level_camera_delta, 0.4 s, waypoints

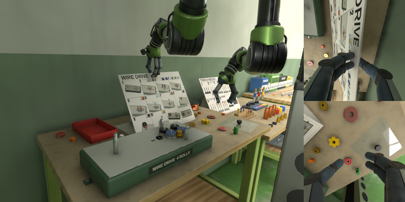R 384 223 959, 0 100 -1, 99 0 16, 47, tips 0 -33 145, 12 32 146, -12 32 147. L 10 103 997, 0 100 -1, -64 1 77, 0, tips 0 10 145, 12 -7 146, -12 -6 145. Base. Camera 360, 1 24 97, 100 -3 0

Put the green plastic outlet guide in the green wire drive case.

R503508483500516500488t500502500i500498500m500498500 L500501500501500501501t500502500i500498500m500498500
